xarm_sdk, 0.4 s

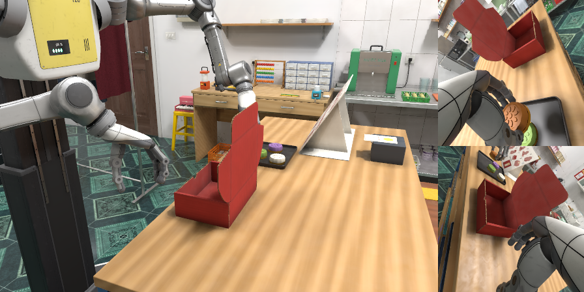R 487 -197 1018, 14 -11 -98, 58 82 -1, 71, tips 11 7 134, 25 95 136, 6 94 135, -11 95 131. L 545 406 964, 16 9 -98, -47 88 1, 50, tips 13 -18 134, 25 -83 135, 6 -85 135, -12 -79 131. Base. Camera 944 -759 1366, -38 85 -35, 91 41 -1
right.set_servo_cartesian([487.4, -197.1, 1018.2, -179.7, 10.2, 144.9])
right.set_gripper_position(585)
right.move_thumb(11.4, 7.0, 134.1)
right.move_index(24.7, 94.7, 135.6)
right.move_middle(6.2, 94.4, 135.3)
right.move_ring(-11.5, 94.8, 131.3)
left.set_servo_cartesian([544.6, 406.3, 964.4, 179.6, 10.4, -151.8])
left.set_gripper_position(409)
left.move_thumb(13.3, -18.0, 133.5)
left.move_index(24.8, -83.3, 135.3)
left.move_middle(6.4, -84.8, 135.1)
left.move_ring(-11.6, -78.8, 131.2)
base.move(0.0, 0.0, 0.0)

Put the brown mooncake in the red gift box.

right.set_servo_cartesian([487.3, -197.0, 1018.2, -179.7, 10.2, 144.9])
right.set_gripper_position(586)
right.move_thumb(11.3, 7.6, 134.0)
right.move_middle(6.3, 94.3, 135.3)
right.move_ring(-11.4, 94.8, 131.3)
left.set_servo_cartesian([558.7, 310.9, 972.5, 180.0, 10.2, -157.6])
left.set_gripper_position(287)
left.move_thumb(13.3, -30.9, 131.5)
left.move_index(24.1, -75.4, 134.3)
left.move_middle(6.3, -79.1, 134.0)
base.move(0.0, 0.1, 0.0)
